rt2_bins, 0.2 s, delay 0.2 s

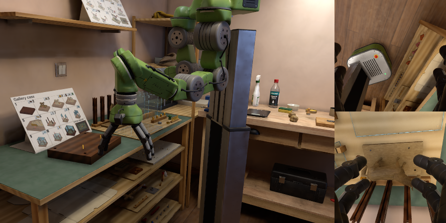R 352 -517 1046, -9 -12 -99, 73 67 -15, 62, tips 18 -39 147, 18 39 147, -18 39 147, -18 -39 147. L 440 449 1046, 0 0 -100, 92 -39 0, 126, tips 18 74 147, 18 -74 147, -18 -74 147, -18 74 147. Base. Camera 524 1223 1356, -25 -94 -23, -97 25 4

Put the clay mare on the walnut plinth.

0 132 119 124 126 129 82 130 128 128 128 128 128 128 128 128 128 128 128 128 128 128 128 128 128 128 0 128 128 128 128 128 128 128 128 128 128 128 128 128 128 128
